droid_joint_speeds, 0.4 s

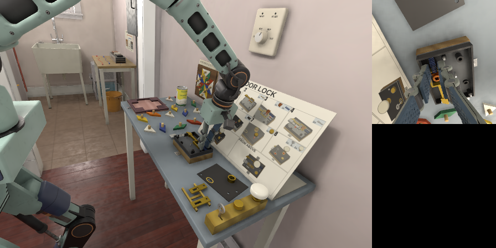R joints 16 53 18 80 1 52 -104, 604 21 55, -4 26 -96, -99 -15 0, 16. Torso joints 347. Base. Camera 308 -491 429, 34 82 -46, 94 -34 9

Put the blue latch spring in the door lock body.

[0.00, 0.00, 0.00, 0.00, 0.00, 0.00, 0.00, 0.82, 0.000, 0.000, 0.000, 0.000]
